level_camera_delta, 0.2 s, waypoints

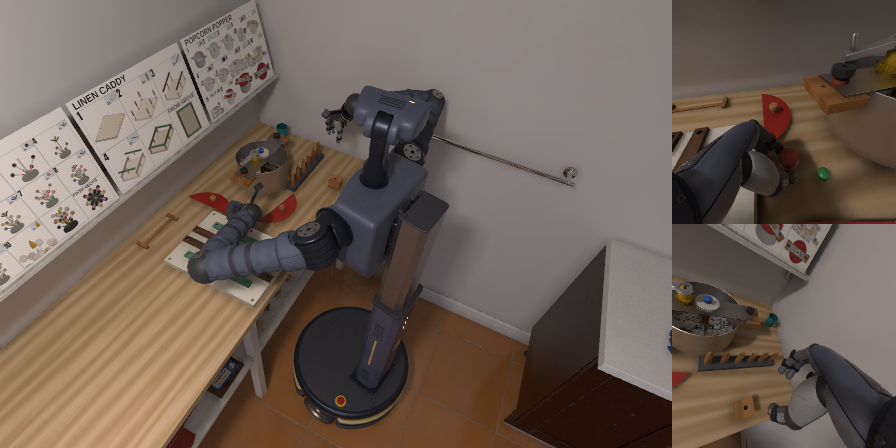R 59 967 1307, 0 100 -1, -43 0 90, 45, tips 15 17 124, 24 77 125, 6 77 125, -10 40 66, -21 39 59. L -279 1211 1114, 18 84 52, 94 1 -34, 6, tips 16 -32 124, 16 -62 125, 7 -45 63, -10 -43 56, -22 -41 51. Base. Camera 2090, 5 75 66, 100 -7 0

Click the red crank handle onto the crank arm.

R500500500500500500501t500500500i500500500m500500500r500500500l500500500 L500507500499500501494t502484495i502515495m500500500r500500500l500500500 B500500500
